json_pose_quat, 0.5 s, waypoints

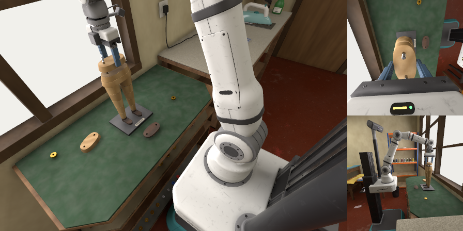R 589 -14 1107, 0 1 -100, -100 0 0, 61. Base. Camera 48 319 1443, 40 -53 -75, -81 -58 -2
{"arm": {"position": [0.589, -0.014, 1.107], "rotation": [0.003, -0.706, 0.708, 0.001], "gripper": 0.061}, "base": [0.000, 0.000, 0.000]}

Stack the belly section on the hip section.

{"arm": {"position": [0.589, -0.014, 1.086], "rotation": [0.004, -0.706, 0.708, 0.000], "gripper": 0.078}}
